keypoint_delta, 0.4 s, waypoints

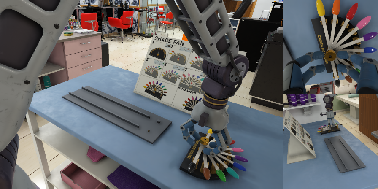R 203 388 414, 0 100 0, 73 0 -68, 30, tips 18 -23 131, 18 23 130, -18 23 130, -18 -22 130. Base. Camera 437, 3 48 88, 100 -6 0

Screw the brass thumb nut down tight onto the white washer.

R516500496483500454517500546t500499500i500500500m500499499r500501499 B500500500
